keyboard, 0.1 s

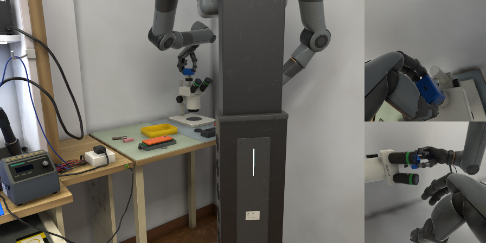R 223 217 1511, 19 38 90, -61 -68 42, 60, tips 16 8 124, 27 85 125, 6 85 125, -13 40 66. L 33 135 1690, 12 99 -5, 84 -13 -52, 47, tips 17 -15 124, 27 -79 125, 6 -77 125, -13 -40 66. Base. Camera 1178, -1 24 97, 100 2 0

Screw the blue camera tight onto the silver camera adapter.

L> e6 x15 thumb 0 -4 -1 index 0 4 0
